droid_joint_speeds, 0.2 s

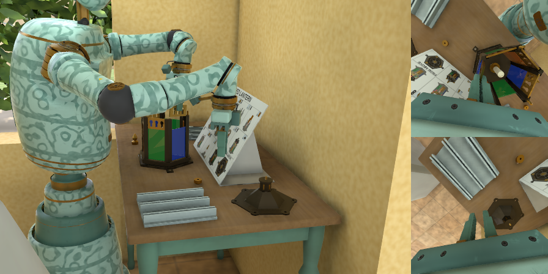R joints 80 56 -62 93 125 -127 -88, 519 -357 963, 0 0 -100, 26 97 0, 17. L joints 105 18 -90 108 133 -104 -17, 394 6 998, -8 -7 -99, -65 76 -1, 3. Torso joints 293. Base. Camera 416 -1448 1336, 5 95 -29, 100 -4 2

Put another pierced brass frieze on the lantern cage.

[0.00, 0.00, 0.00, 0.00, 0.00, 0.00, 0.00, 0.85, -0.02, 0.00, -0.02, -0.06, 0.02, -0.03, -0.04, 1.00, 0.000, 0.000, 0.000, 0.00]
